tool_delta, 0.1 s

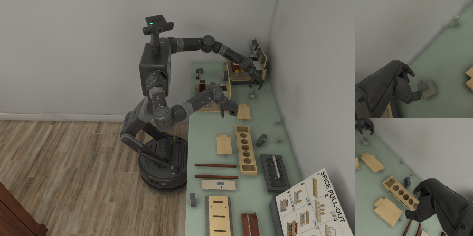R 261 1053 1105, 0 100 0, 99 0 12, 34, tips 15 13 124, 15 80 125, 6 44 75, -10 40 66, -22 39 60. L 545 1240 1596, 0 100 1, -97 0 24, 29, tips 15 -16 124, 15 -77 125, 6 -44 74, -10 -41 66, -22 -39 60. Base. Camera 2124, -2 69 72, 100 3 0

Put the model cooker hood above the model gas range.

R500500500500500500500t500499500i500500500m500500499r500500500l500500500 L501500504500500500501t500500500i500499500m500500499r500500500l500500500 B500500500
